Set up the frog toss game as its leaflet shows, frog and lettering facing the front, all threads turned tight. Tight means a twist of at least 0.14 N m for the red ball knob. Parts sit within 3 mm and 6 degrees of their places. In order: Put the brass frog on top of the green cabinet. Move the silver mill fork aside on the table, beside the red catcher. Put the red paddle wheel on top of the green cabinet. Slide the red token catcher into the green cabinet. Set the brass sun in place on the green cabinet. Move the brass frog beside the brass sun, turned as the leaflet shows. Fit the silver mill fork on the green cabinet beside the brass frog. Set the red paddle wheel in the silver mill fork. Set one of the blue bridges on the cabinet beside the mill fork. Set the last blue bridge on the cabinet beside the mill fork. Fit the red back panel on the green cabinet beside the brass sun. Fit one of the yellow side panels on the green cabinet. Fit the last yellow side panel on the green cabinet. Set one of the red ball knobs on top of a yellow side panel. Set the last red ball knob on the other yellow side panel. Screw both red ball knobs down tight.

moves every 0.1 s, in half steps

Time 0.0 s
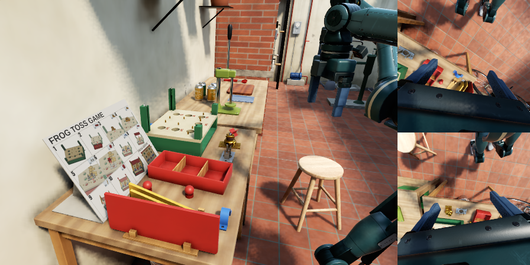C524 R620534483500600499510499400110e685506512 L586552410501600500510500400110e626509347

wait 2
R501500503
R502502508497502501500
R503504514494506501500
R505506519493508503500e516516512
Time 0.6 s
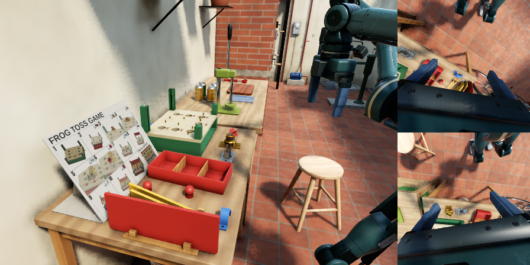C524 R620534485499600498508498400110e685507514 L586552410501600500510500400110e626509347

R507508523493508503500e520518513
R508510526491510504500e520524517
R507512530488510504500e521530523
R508516533488512504500e522536525
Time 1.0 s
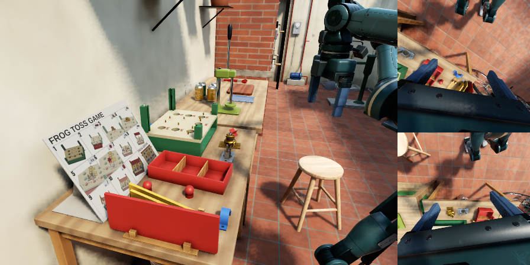C524 R622536490496600491501491400110e689512517 L586552410501600500510500400110e626509347

R510522534486512503500e521542527
R508526533483512504500e521546527
R505530534482512503500
R503534533482512503500
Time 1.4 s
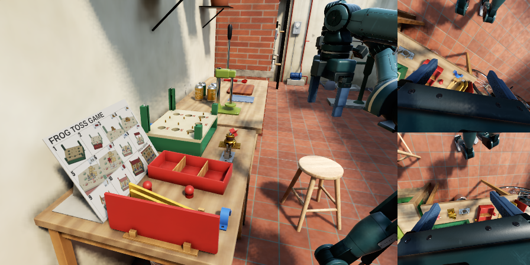C524 R623542497492598480493479402110e694522523 L586552410501600500510500400110e626509347

R502540527480510502500
R499544521480506502500e504566531
R495546516478504501500e496572533
R489548510479504499500e491570530
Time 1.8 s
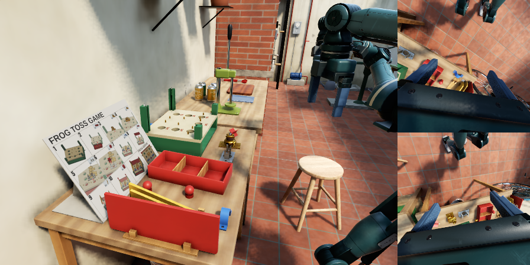C524 R624550502489594468488466407110e695536529 L586552410501600500510500400110e626509347

R485548502479502499500e486568527
R481550493482498498500e475566525
R479548485482494498500e468566522
R474546477485492498500e460562520
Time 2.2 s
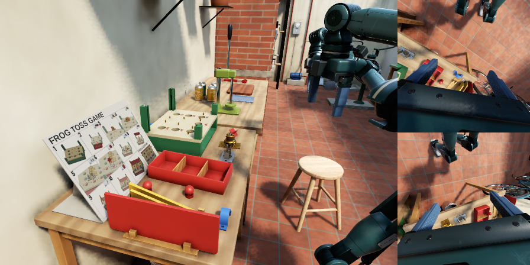C524 R620561501490587452488451413110e691550535 L586552410501600500510500400110e626509347

R472540469488490497500e455554517
R470536461490488496500e447546514
R471532456494486499500e442538511
R470528453498486499500e441528508
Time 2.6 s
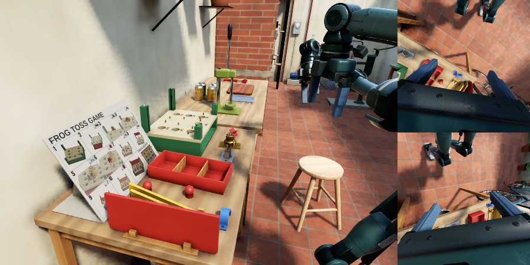C524 R614569495496584445493445417110e680560538 L586552410501600500510500400110e626509347

R471524452501484498500e439520504 Le498502499
R474520451504484498500e438508502
R477514450507484500500e439498500
R480512452512486500500
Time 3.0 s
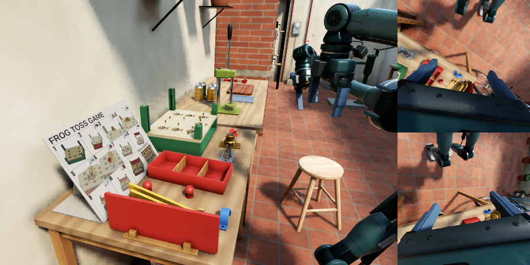C524 R608574483504585447503447415110e667562538 L586552410501600500510500400110e626510348

R482508456513488501500
R485508463516488501500e450478490
R487506468518490502500e459468491 Le499492497
R488504474520492503500e465460488
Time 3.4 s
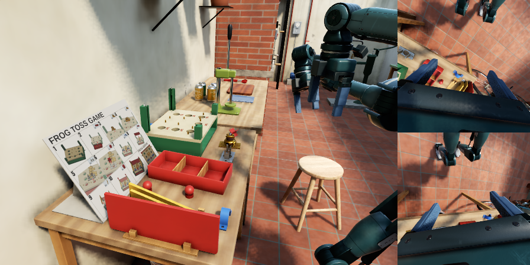C524 R604576475508590457511457411110e657558536 L586551410501600500510500400110e626509347

R488500478523494505500e470454488
R489498484527496505500e471446487
R492498490525498506500e481446486
R493500496521500504500e488454488
